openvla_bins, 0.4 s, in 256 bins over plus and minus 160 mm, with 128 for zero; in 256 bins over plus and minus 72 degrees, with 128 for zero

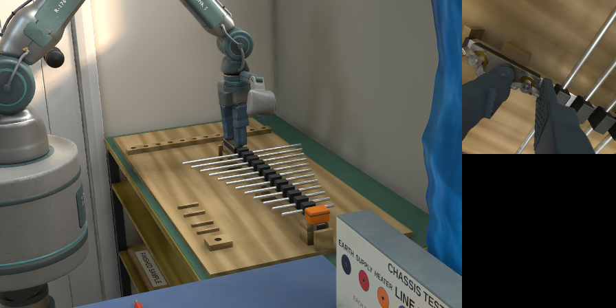R 21 -34 1937, 5 94 34, 53 26 -81, 30. Base. Camera 707, -5 -94 -33

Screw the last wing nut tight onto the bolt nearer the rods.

128 128 128 128 128 128 127 128 128 128
